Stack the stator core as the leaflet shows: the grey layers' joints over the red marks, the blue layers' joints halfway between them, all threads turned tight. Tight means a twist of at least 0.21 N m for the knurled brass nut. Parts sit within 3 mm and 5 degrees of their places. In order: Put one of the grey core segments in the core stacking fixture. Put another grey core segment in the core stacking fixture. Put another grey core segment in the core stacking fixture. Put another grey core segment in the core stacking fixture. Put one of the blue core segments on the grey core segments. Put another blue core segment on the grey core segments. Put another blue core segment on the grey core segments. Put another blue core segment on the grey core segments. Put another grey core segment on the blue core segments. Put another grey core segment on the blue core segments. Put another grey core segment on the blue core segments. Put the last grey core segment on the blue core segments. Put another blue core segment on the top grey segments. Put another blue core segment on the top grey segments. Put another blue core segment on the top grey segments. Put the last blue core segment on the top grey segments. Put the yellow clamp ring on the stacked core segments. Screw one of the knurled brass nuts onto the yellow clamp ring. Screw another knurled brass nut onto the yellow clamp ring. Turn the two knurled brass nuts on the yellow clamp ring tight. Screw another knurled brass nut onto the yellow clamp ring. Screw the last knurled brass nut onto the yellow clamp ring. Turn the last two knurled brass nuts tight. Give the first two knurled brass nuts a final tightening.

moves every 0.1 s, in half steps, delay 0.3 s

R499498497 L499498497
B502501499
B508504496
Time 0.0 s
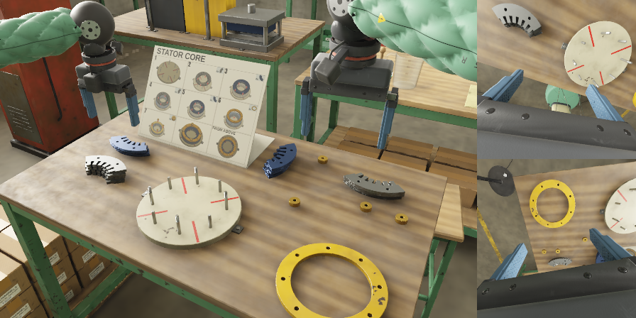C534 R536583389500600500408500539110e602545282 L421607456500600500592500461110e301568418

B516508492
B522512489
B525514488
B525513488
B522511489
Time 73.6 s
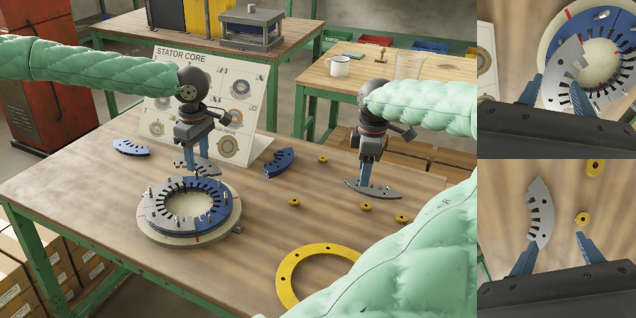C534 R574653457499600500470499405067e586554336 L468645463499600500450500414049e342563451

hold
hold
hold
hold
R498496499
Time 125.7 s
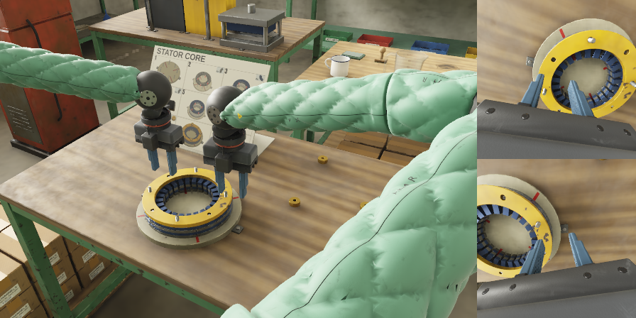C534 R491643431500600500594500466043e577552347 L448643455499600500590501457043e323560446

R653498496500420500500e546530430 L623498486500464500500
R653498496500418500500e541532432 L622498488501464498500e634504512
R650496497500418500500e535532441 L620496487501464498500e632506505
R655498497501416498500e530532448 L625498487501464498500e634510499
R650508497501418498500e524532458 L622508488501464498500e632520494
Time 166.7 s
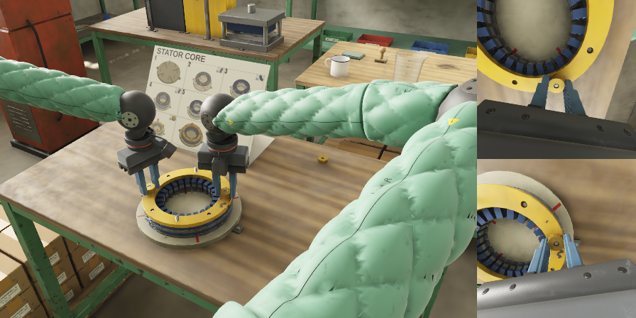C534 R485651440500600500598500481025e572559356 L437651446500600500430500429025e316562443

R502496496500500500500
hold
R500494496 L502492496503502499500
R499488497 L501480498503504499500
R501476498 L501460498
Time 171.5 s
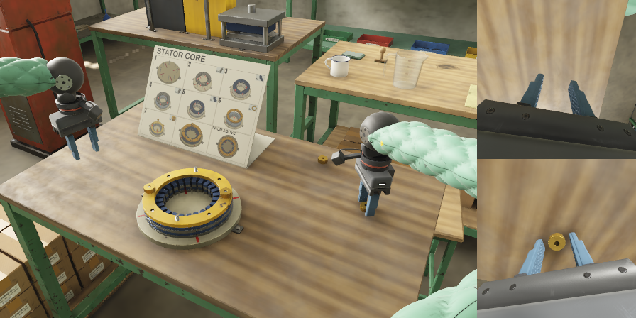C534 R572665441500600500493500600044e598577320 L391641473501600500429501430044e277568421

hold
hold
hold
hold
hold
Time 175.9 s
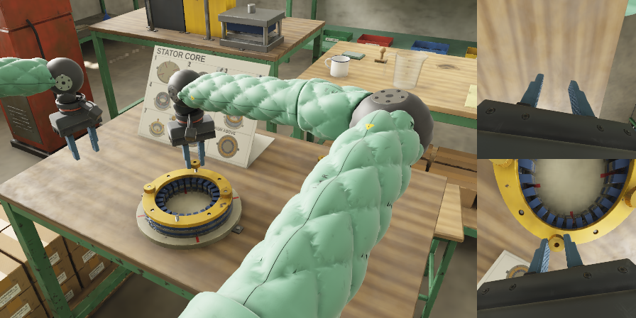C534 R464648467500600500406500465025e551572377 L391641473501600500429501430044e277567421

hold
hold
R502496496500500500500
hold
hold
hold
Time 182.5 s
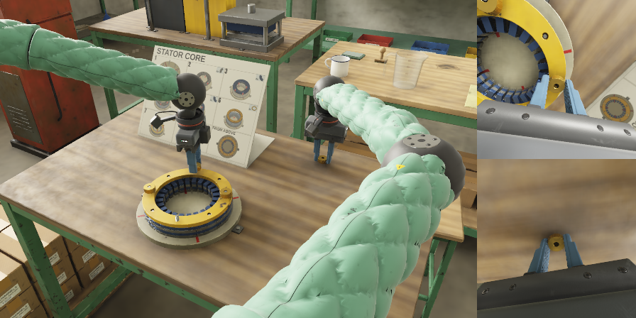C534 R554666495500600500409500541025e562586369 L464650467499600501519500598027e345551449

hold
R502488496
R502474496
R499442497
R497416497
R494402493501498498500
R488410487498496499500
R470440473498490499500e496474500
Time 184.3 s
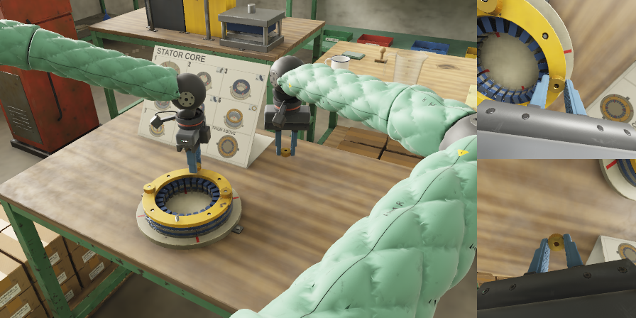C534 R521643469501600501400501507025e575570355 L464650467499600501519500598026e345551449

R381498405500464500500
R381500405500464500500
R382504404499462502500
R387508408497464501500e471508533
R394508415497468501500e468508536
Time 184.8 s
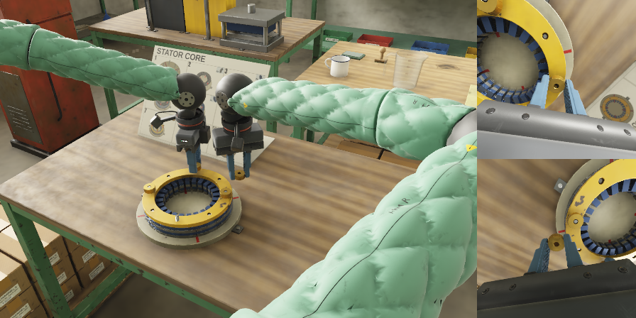C534 R493643447501600500403501476025e576567354 L464650467499600501519500598026e346551449

R415506433500474500500e469508533
R440506451500480500500e479512524
R465502470499488502500e484514517
R483500484e492510510
R495498491
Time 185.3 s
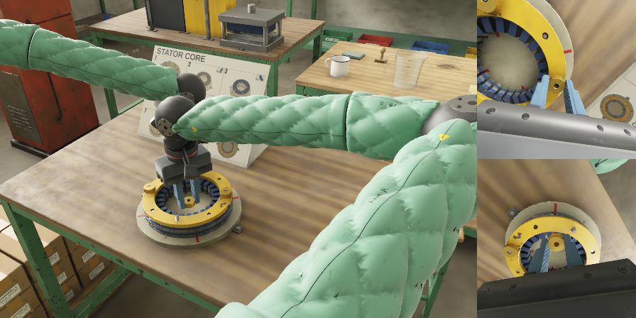C534 R463645423501600500416501446025e569567361 L464650467500600500520500598026e346551449

hold
hold
R501498498
hold
R501500498
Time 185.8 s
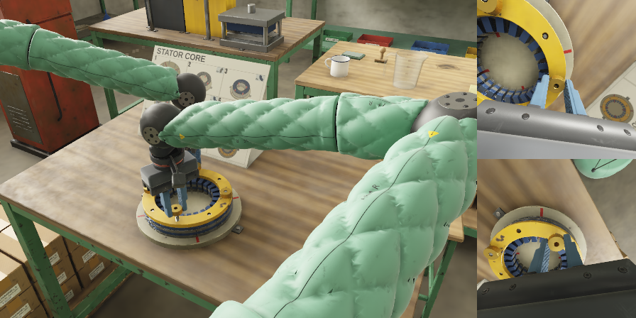C534 R458646419500600500419500442025e567567363 L464650467499600500520500598026e346551449

R500502500
R500504500
R501508498
R501508498 L501498498500500500500
R499510497
R499508497
R501506498
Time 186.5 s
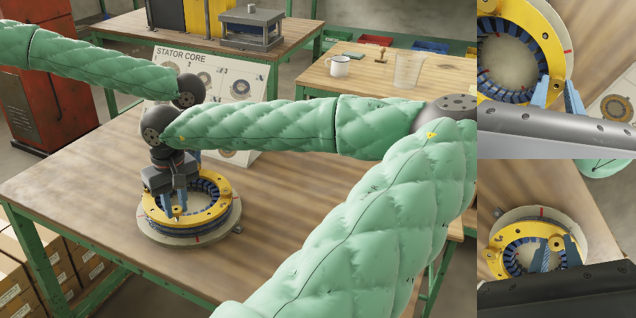C534 R458647420500600500419500442025e567568363 L464650467500600500520500598026e346551449

R501502498
R501500498
hold
hold
R501498498502530501500 L501498498500532500500e511512505
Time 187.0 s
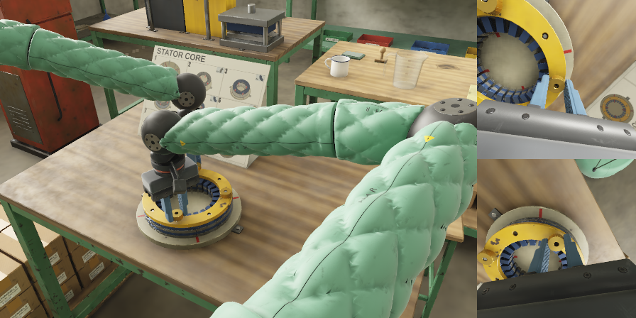C534 R458650420500600500419500442025e567569363 L464650467499600500520500598026e346551449

R501500498502564501500 L500500500500564500500
R501500498500592500500 L501500498498590499500e506524507
R501500498500604500500 L501500498498604499500
R501500498502610501500e497502503 L501500498500612500500e506528507
R501500498502614501500 L499500497500614500500
R499500497500616500500 L499500497500616500500e504526506
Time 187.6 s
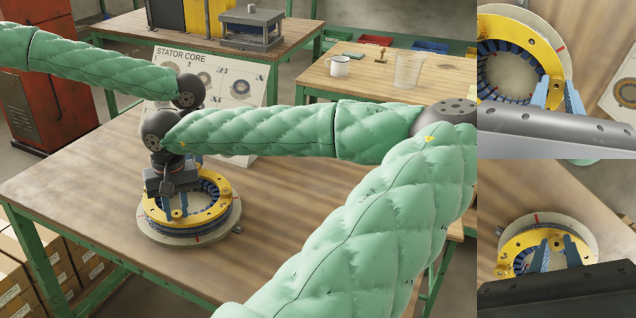C534 R458650420500600500405500469025e567569363 L464650467500600500548500588027e345553449

R499500497500616500500 L499500497500614500500
R499500497501616498500 L499500497502614501500e508522506
R499500497500614500500e497502503 L499500497502614501500
R499500497500616500500 L497500497499616502500
R499500497500614500500 L497500497499614502500e508524506
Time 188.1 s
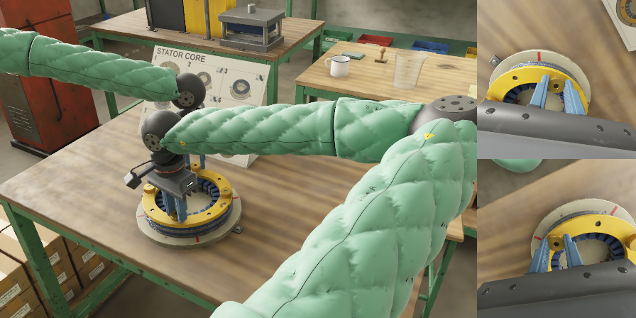C534 R458650420500600500422500562025e567568363 L464650467500600500600500508026e343557450

R499500497500616500500 L497500497500616500500
R499500497500612500500 L496500498502612501500e507520505
R498500499500612500500 L498498499502612501500e511516505
R498500499500614500500 L498500499502614501500
R498500499500614500500e497500503 L498500499502614501500e511518505
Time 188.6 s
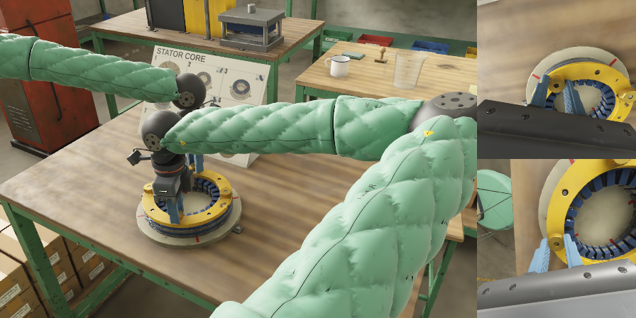C534 R458650420500600499523501597025e566567364 L464650467500600500550500413025e342561450

R498500499500614500500 L497500501502616501500
R498500499500614500500 L497500501502614501500e509516504
R498500499500614500500 L497500501502614501500
R500500500500614500500e497498503 L497500501502612501500e509516504
R500500500500614500500 L497500501500614500500
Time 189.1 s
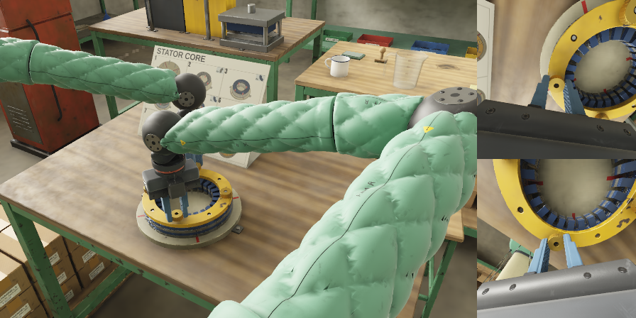C534 R458650419500600499595501532025e566565363 L464650467500600500452500412025e342564451

R500500500500614500500 L497500501501612498500e509516504
R500500500500616500500 L497500501501614498500
R500500500500612500500 L497500501503612499500e507514503
R500500500500614500500 L497500501503614499500
R500500500500604500500e494496504 L497500501500604500500e507514503
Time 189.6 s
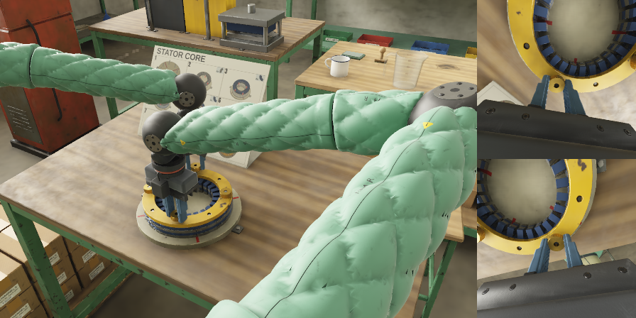C534 R458650419499600500576500435025e566563363 L464650467500600499400500495025e341566451

R501500498500588500500 L497500501500588500500
R501500498500554500500 L498500499500556500500
R501500498500524500500
hold
hold
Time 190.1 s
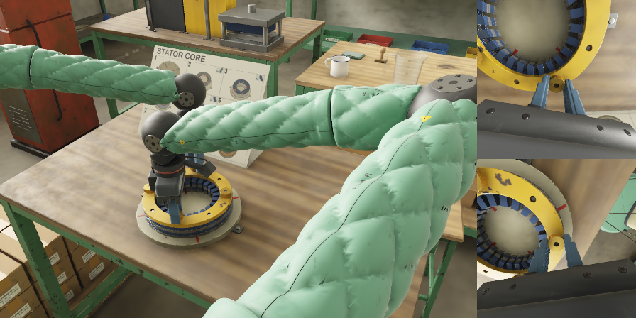C534 R457650420500600500501500400025e565561364 L464650467500600499431500572025e341568451

R501498498
hold
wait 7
R501498498500468500513 L497498501502468501513
R501498498500434500500 L497498501502434501500
R501498498500408500500 L497498503502408501500e510500502
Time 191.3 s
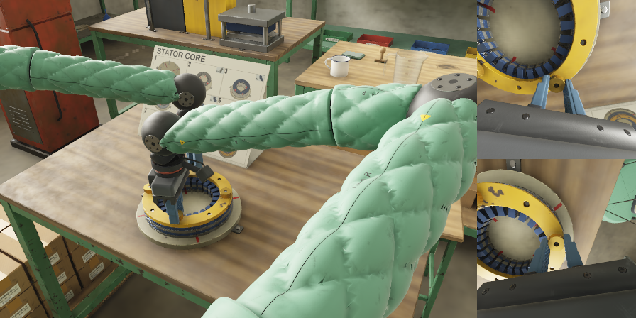C534 R457650420500600500484500401025e565561363 L464650467500600499444500583025e341569451

R501498498500394500500 L497498501502392501500
R501498498500390500500e498514504 L502496496500388500500e514496502
R502498496501388498500 L502496494500388500500
R500496496501388498500 L502494496502388501500e516496502
R500496496500388500500 L499496497502388501500
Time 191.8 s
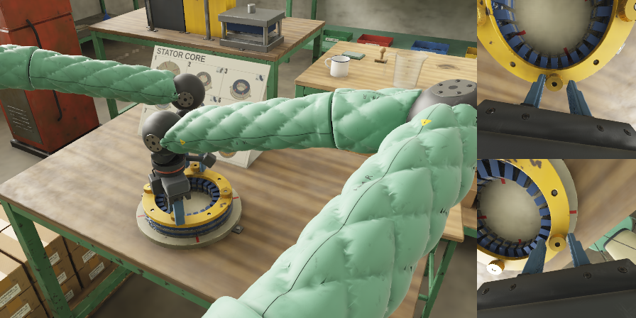C534 R457650420500600500551500414038e566563363 L463651468500600500404500528038e341568451

R501498498500388500500 L501496498500386500500e516496502
R501498498500388500500 L501498498500388500500
R501498498500388500500e501514503 L501496498500388500500e514500502
R501498498500388500500 L500498496500388500500
R501496498500388500500 L500496496500388500500e516498502
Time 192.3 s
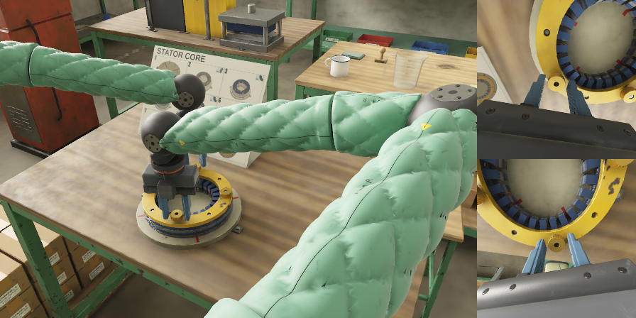C534 R458650420501600500600499498038e566565364 L463650468500600500426500433038e341565451

R500496496499388502500 L502496496500388500500
R502498496499386502500e502514501 L501496498500386500500e514496502
R502500496500384500500 L501498498500384500500
R501496498502388501500 L501496498500388500500e514496502
R499496497500388500500 L502498496500390500500
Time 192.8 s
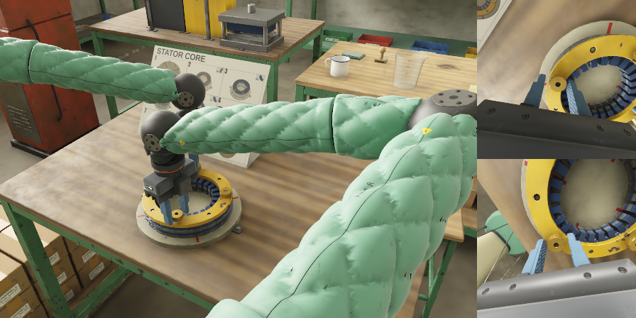C534 R457650420500600500554500584038e566566364 L463650468500600500518500402038e342563451

R501498498500388500500e499512502 L502496496500388500500e516494502
R499498497500388500500 L502496496500386500500
R501496498500386500500 L501496498500384500500e514494502
R502498496500384500500 L502498496500386500500
R502498496500386500500e502512501 L501496498500388500500e513494501
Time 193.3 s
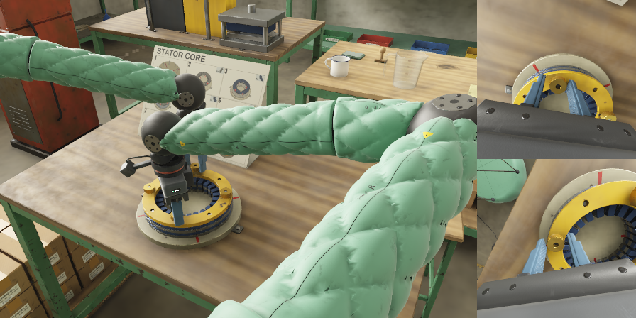C534 R458650420500600500458500591038e567568363 L463650468500600499593500463038e343560450

R500498496500388500500 L502496496500388500500
R499496497500390500500 L501496498500388500500e517492501
R501498498500388500500 L499498497500386500500
R501498498500396500500e502510501 L501496498500396500500
R501498498500412500478 L502496496502412501478
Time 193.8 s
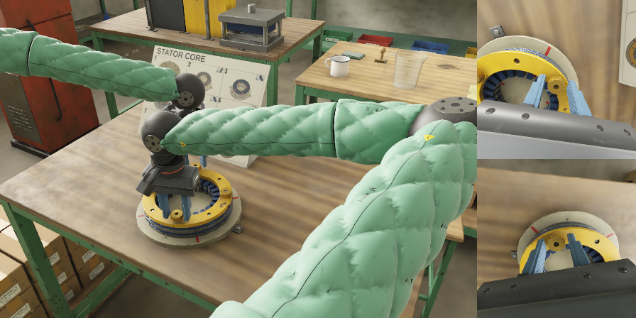C534 R458650420500600500401500511038e567569363 L464650468500600499580500560038e344556450

R501496498500448500500 L501496498502450501500
R502498496500488500500 L499496497500488500500e514504503
R502498496500526500500 L500498500500526500500
R502498496500556500500 L500498500500556500500
R502498496500584500500e499504502 L500498500500584500500e507522505
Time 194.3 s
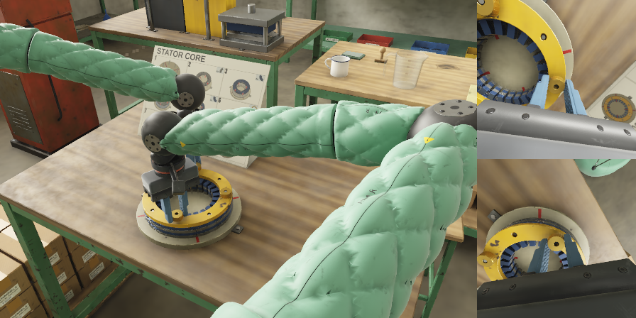C534 R457650420500600500417500444027e567570363 L463650467500600500522500598027e345553449

R502500496500604500500 L500498500500604500500
R502500496500610500500 L501500498502612501500e506528507
R502500496500614500500 L501500498500614500500e506526507
R500500496500616500500 L499500497500616500500
R499500497500616500500e497504503 L499500497500616500500e504524506
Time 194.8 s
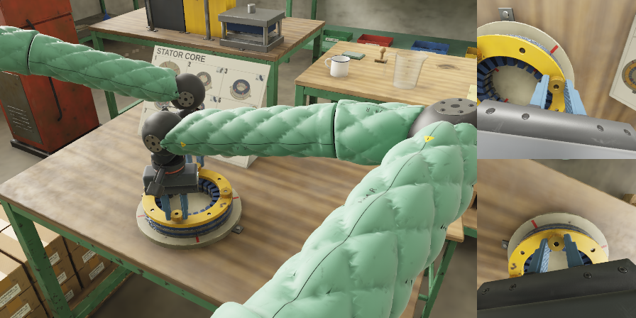C534 R458650420500600500400500495027e567569363 L464650468500600499569500573027e344555450

R499500497500612500500 L497500497500614500500
R499500497500612500500 L497500497500614500500e508524506
R499500497500614500500 L497500497500616500500
R499500497500614500500e497502503 L495500496500616500500e511516505
R498500499500616500500 L494500498499616502500
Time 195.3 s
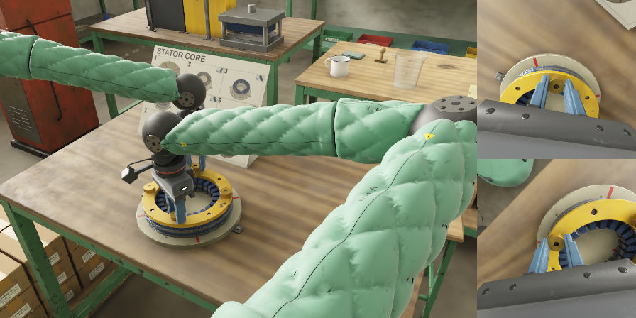C534 R458651420500600500452500588026e567568363 L464650468500600500595500470027e343559450

R498500499500616500500 L494500498501616503500
R498500499500614500500e497502503 L496500500502614501500e507520505
R498500499502614501500 L497500501500616500500
R498500499503612499500 L497500501502614501500e509516504
R500500500500614500500 L497500501502616501500
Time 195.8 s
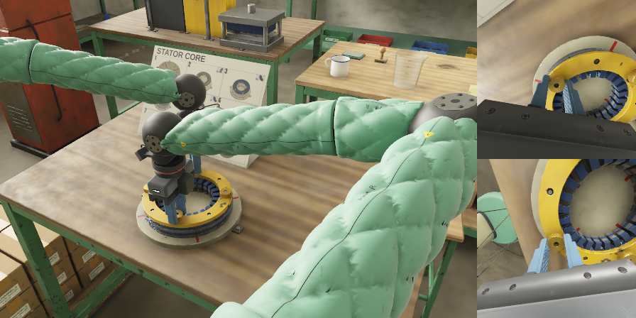C534 R458651419500600499550500587026e566567363 L464650467500600500524500403025e342563451

R500500500500614500500e497502503 L497500501502614501500e509516504
R500500500500614500500 L496500500502614501500
R500500500500612500500 L496500500502614501500e509516504
R500500500500608500500 L496500500502610501500
R500500500500584500500 L497500501502584501500e507512503
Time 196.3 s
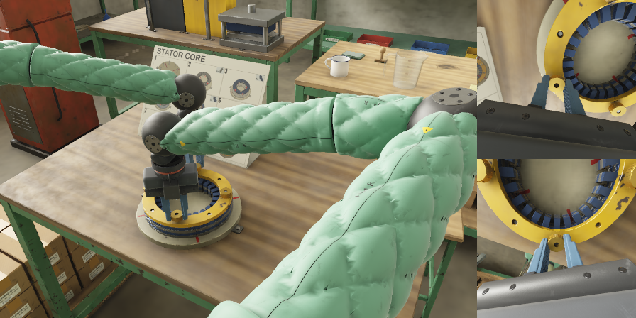C534 R458651420500600500600500503025e566566364 L464651467500600500430500429025e342565451

R500500500500554500500 L497500501502556501500
R500500500500540500500 L497500501502542501500
R500500500500538500500 L496500500500538500500
R500500500500538500500e497500503 L496500500500538500500e507508503
R500500500500536500500 L496500500502538501500
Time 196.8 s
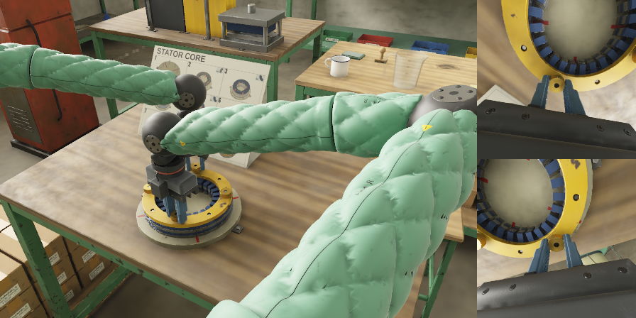C534 R458651420500600500578500437025e566565364 L464651467500600500400500492025e341567451

R500500500500550500500 L497500501502552501500
R501500498500580500500 L497500501502582501500e507514503
R501500498500598500500 L497500501502600501500
R500500500500592500500 L496500500502594501500e506512502
R500500500500572500500 L496500500500572500500
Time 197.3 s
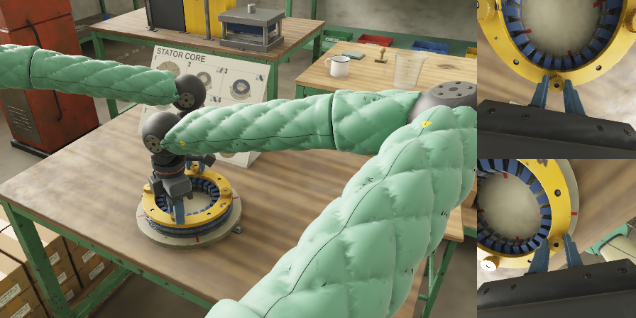C534 R458651420500600500543500410025e565563364 L464651467500600500407500536025e341568451

R500500500500538500500 L496500500500538500500
R501500498500514500500 L496500500502514501500
hold
hold
R500498500500468500513e499502502 L495498502502470501513
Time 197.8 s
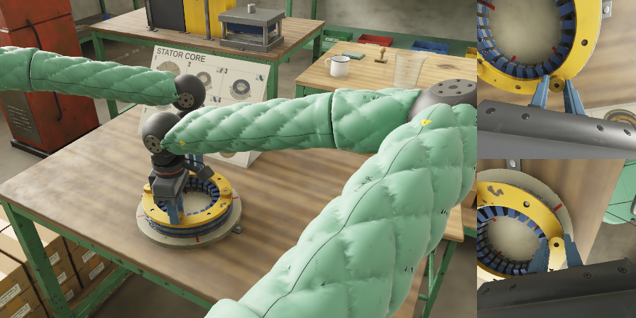C534 R458651420500600500484500401025e565563364 L464651467501600500444500583025e341569451

R500496500500434500500 L493498501499436502500e510500502
R500496500500408500500 L493496501499410502500
R500496500500394500500 L495496502501394503500e510500502
R499498497500386500500 L499496497502386501500e516498502
R502496496500388500500 L502498496502388501500
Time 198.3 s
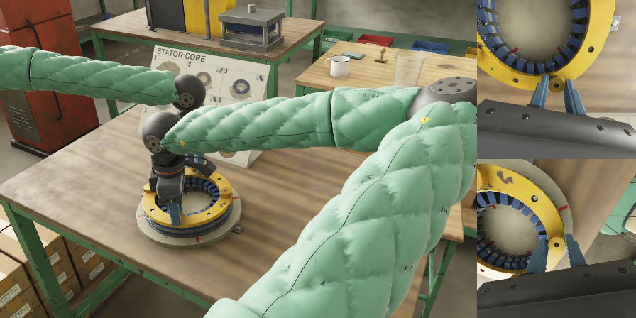C534 R458651420500600500505500400031e565562364 L464651467501600500428501569026e341569451

R502496494502386501500 L502496496500386500500e516498502
R502496496502386501500 L502496496500386500500
R501498498500384500500e498512504 L501496498500384500500e516496502
R501498498500386500500 L501498498499386502500
R499498497502388501500 L501496498500388500500e516498502
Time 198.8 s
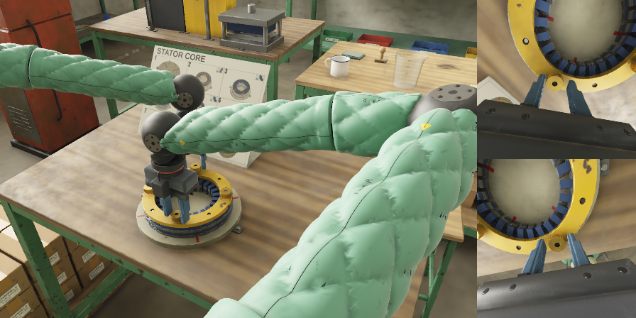C534 R458651420500600500591500458038e566565364 L463651468500600500405500469038e341567451

R501498498502386501500 L502498496500388500500
R501496498500386500500e498512504 L502496496500386500500e510498502
R502496496500388500500 L502496496500388500500
R500498496500386500500 L501496498500384500500e514494502
R500500496500386500500 L499498497500386500500
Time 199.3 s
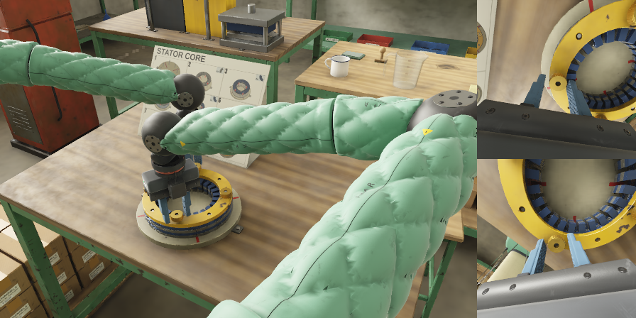C534 R458651420500600500583500555038e566567363 L463651468500600500476500403038e341564451

R501498498500384500500e498512504 L501496498500384500500e514496502
R501496498500388500500 L502498496500388500500
R501496498500388500500 L502496496500388500500e516496502
R499498497500388500500 L502496496500388500500
R501498498500384500500e502512501 L501496498500384500500e519492501
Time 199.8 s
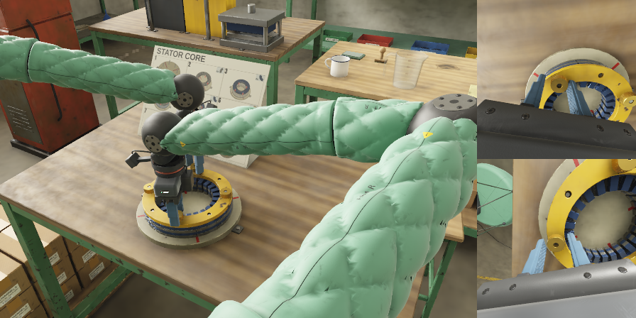C534 R458651420500600500496500600038e567568363 L463651468500600500571500430038e342561450

R502498496500386500500 L499498497500386500500
R502496496500386500500 L501496498500386500500e519492501
R499496497500386500500 L502496496500386500500
R501498498500388500500e499512502 L502496496500388500500e521494502
R501498498500388500500 L499498497500388500500
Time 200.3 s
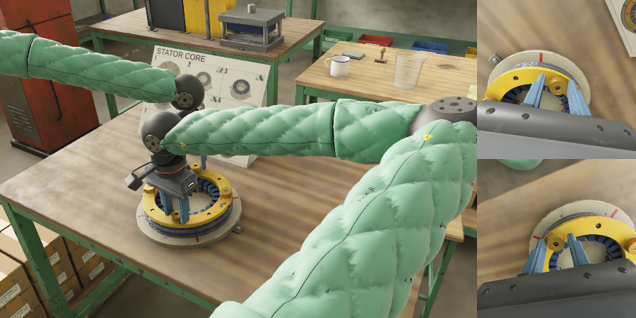C534 R458651420500600500413500549038e567569363 L463651468500600500597500524038e343558450

R501496498500400500500 L501496498502400501500e519492501
R500498496500416500478 L499496497500416500478
R502498496500448500500 L502496496500448500500
R502498496500488500500 L501498498500488500500
R501496498500526500500e497502503 L501498498502526501500
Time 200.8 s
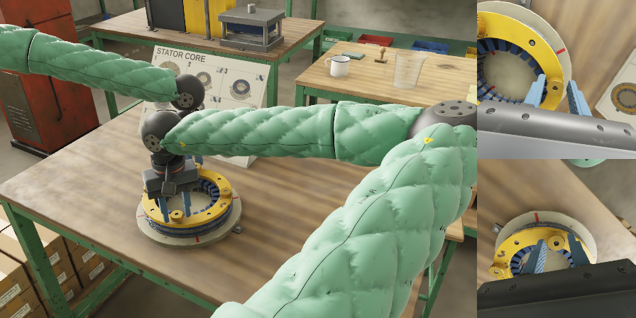C534 R457650420500600500410500457038e567570363 L463651468500600500536500593038e344554449

R501498498500556500500 L501498503502556501500
R501498498500582500500 L500498500500584500500e508520506
R501500498500600500500 L500498500501602498500
R501500498500612500500e499504502 L501498498501614498500e504524506
R501500498500612500500 L499498497500612500500
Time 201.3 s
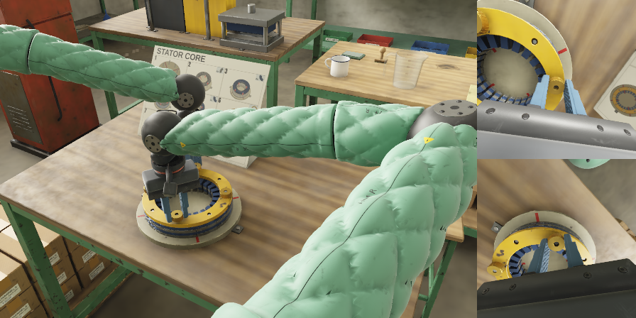C534 R458651420500600500405500467027e567570363 L463651468500600500546500589026e344554449

R501500498500616500500 L500498496502616501500e508522506
R501500498502614501500 L498498495502614501500
R499500497503614499500e497502503 L496498494501614503500e508522506
R499500497501614498500 L496498494499614502500e507520505
R498500499500614500500 L494498493499616502500
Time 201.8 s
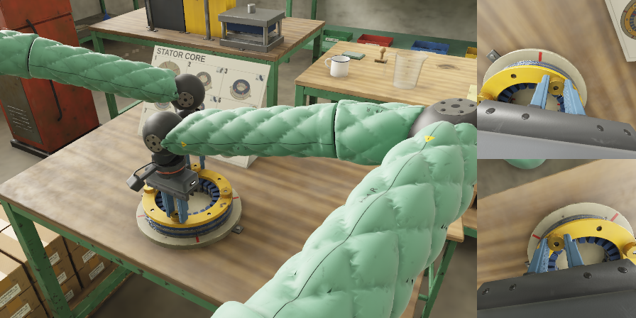C534 R458651420500600499421500562027e567569363 L464651468501600500600499509025e343558450

R498500499500612500500 L492498494499614502500e507522505
R498500499500610500500 L489498495499610502500e505520504
R500500500500592500500 L489498495501590503500e509514504
R500500500500562500500 L488498497501560503500
R500500500500544500500 L487498499500544504500
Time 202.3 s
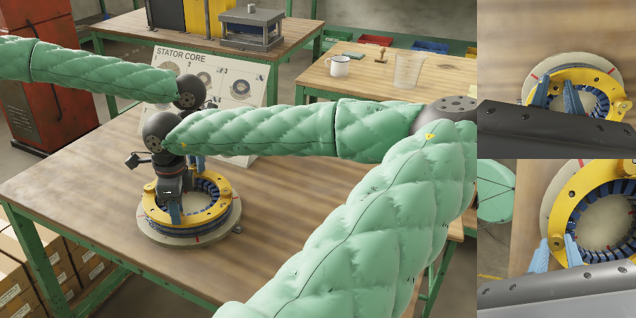C534 R458651420500600500500500600027e567568363 L465651468501600500568499427025e342562451

R500500500501538498500 L486498498500540504500
R500500500501538498500e499502502 L485498500500538504500
R497500501500538500500 L485498500500536504500
R497500501500548500500 L487498501500546504500e512504503
R499500502501574498500 L486500503500574504500e514508503
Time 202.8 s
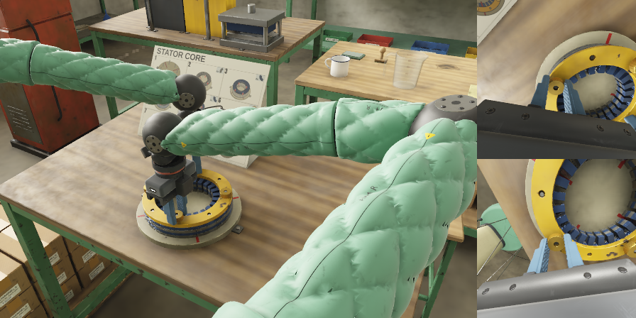C534 R458651419500600500557500582027e567568363 L465651467502600500513499401025e342564451

R499500502501598498500 L486500503502600505500e509514504
R499500502501612498500 L485500505503612503500e509516504
R499500502501614498500 L487500505503614503500e509514504
R499500502501614498500 L486500507503612503500e507512503
R499500502501616498500 L488500508503614503500e509516504
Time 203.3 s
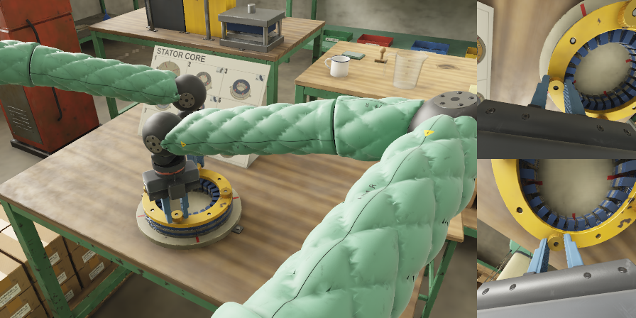C534 R458651419500600499595500531026e566567364 L465651467501600499452500412025e342565451

R500500500501612498500 L490500509504612502500e507516503
R500500500501614498500 L491500511504614502500e507514503
R500500500500612500500 L491500511504612502500e507514503
R500500500500614500500 L494500510504614500500e506510502
R500500500500610500500 L495498511504608500500e506512502
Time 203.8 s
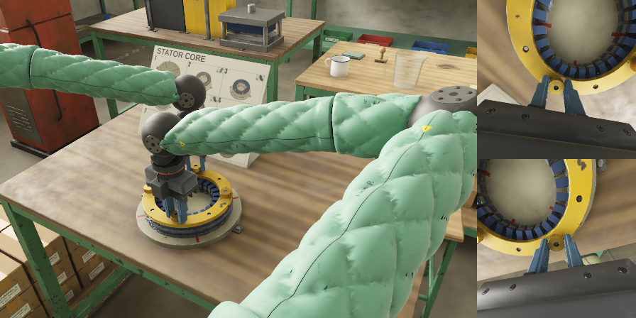C534 R458651419500600500577500436026e566565364 L464651466500600498400500495025e341567451

R500498500500592500500 L496498509504592500500e506512502
R500498500500572500500 L498496510504572500500e506510502
R500496500500540500500 L499496508503540499500
hold
hold
